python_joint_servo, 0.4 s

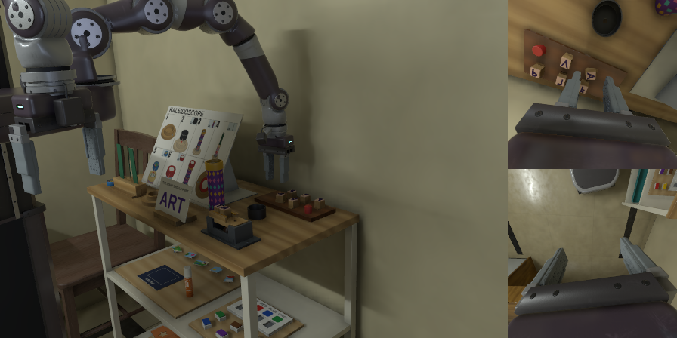R joints -23 14 29 115 0 23 23, 344 -65 290, 0 0 -100, 0 100 0, 94. L joints 63 74 5 73 0 28 24, 274 613 94, 0 0 -100, -100 5 0, 41. Torso joints 880. Base. Camera 938 -407 459, -57 78 -27, 81 58 -5
right.servo_j([-0.407, 0.247, 0.502, 2.000, 0.003, 0.393, 0.404])
right.gripper.move(0.094)
left.servo_j([1.103, 1.299, 0.082, 1.273, -0.004, 0.485, 0.424])
left.gripper.move(0.041)
torso.move(0.880)
base.move(0.000, 0.000, 0.000)

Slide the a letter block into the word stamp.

right.servo_j([-0.406, 0.248, 0.502, 1.999, 0.002, 0.393, 0.404])
left.servo_j([1.116, 1.395, 0.053, 1.154, -0.005, 0.530, 0.547])
